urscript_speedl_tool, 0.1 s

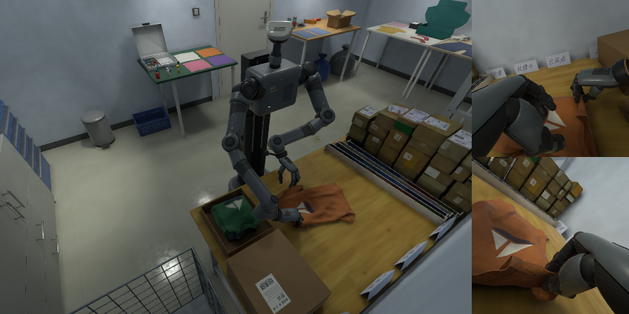R 296 1064 672, 43 90 3, 90 -43 5, 0, tips 15 40 124, 24 52 126, 6 53 125, -13 48 121. L 260 957 834, -10 91 -40, -79 17 59, 40, tips 17 -19 124, 26 -75 125, 6 -75 124, -15 -75 121. Base. Camera 1103, 0 68 73, 100 0 0

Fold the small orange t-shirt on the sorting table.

speedl(in_tool([0.000, 0.000, 0.000, 0.00, 0.00, 0.00]), a=5) # right
rq_move(255) # right
set_thumb([0.000, 0.000, 0.000]) # right
set_index([0.000, 0.000, 0.000]) # right
set_middle([0.000, 0.000, 0.000]) # right
set_ring([0.000, 0.000, 0.000]) # right
speedl(in_tool([-0.028, -0.143, -0.095, -0.19, -0.13, 0.29]), a=5) # left
rq_move(150) # left
set_thumb([0.000, 0.000, 0.000]) # left
set_index([0.000, 0.000, 0.000]) # left
set_middle([0.000, 0.000, 0.000]) # left
set_ring([0.000, 0.000, 0.000]) # left
set_base([0.000, 0.000, 0.00])
